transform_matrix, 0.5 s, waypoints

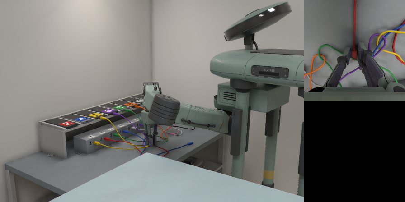R 567 110 20, 0 0 -100, 17 99 0, 19. Base. Camera -457 1178 570, 67 -70 -23, -73 -69 -2
matrix: -0.985 0.171 -0.002 0.567 0.171 0.985 0.000 0.110 0.002 -0.001 -1.000 0.020; gripper: 0.019
base: 0.000 0.000 0.000

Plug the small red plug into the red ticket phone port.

matrix: -0.985 0.174 -0.003 0.567 0.174 0.985 0.000 0.110 0.002 -0.001 -1.000 0.021; gripper: 0.007
